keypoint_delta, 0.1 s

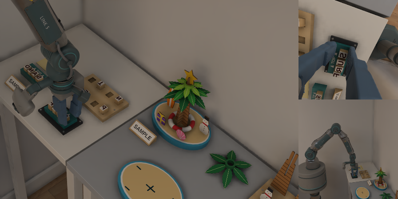R -149 1068 944, 0 100 0, -72 1 -70, 28. Camera 1928, 6 71 70, 100 -9 0

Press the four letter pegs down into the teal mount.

R500484500
